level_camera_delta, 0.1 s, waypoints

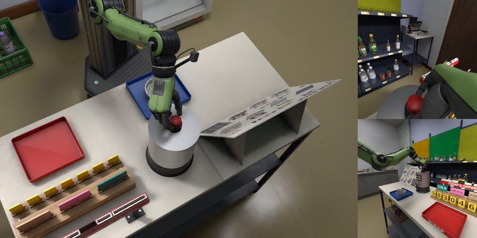R 74 946 504, 39 90 -19, -43 -1 -90, 24, tips 15 20 124, 16 74 125, 7 44 74, -10 40 66. Base. Camera 2058, 8 88 47, 100 -9 0

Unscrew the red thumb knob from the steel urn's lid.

R500500500494507487501t500500500i500500500m500500501r500500500 B500500501
